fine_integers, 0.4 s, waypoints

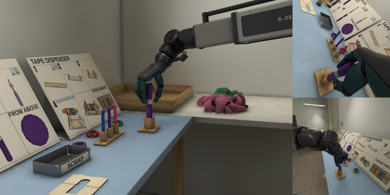R 634 -256 912, -1 0 -100, 87 49 -1, 28, tips 15 26 121, 24 69 123, 6 69 123, -9 32 77, -18 32 69. Base. Camera 516 857 1117, 12 -98 -17, -99 -12 -1
63420,-25625,91213,-15783,-27060,128,2836,1506,2595,12142,2398,6918,12285,645,6945,12287,-892,3155,7736,-1819,3167,6911,0,0,0

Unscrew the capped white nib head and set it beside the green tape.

63402,-25541,91231,-25797,-18021,78,2811,1525,2618,12147,2396,6905,12284,646,6951,12284,-910,3159,7715,-1782,3236,6967,13,-6,-2
